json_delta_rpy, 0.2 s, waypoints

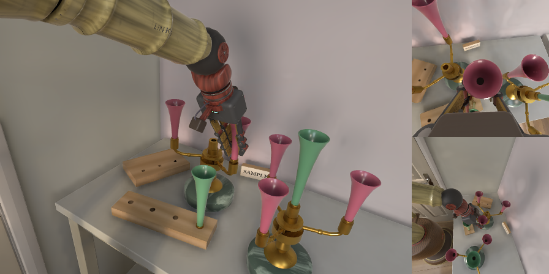R 600 -67 241, 46 -12 -88, -11 -99 8, 25. Base. Camera 40 -288 579, 77 43 -47, 51 -86 7

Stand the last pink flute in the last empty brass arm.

{"arm": {"position": {"x": 0.1, "y": 0.4, "z": -5.0}, "grip": 0.14}}
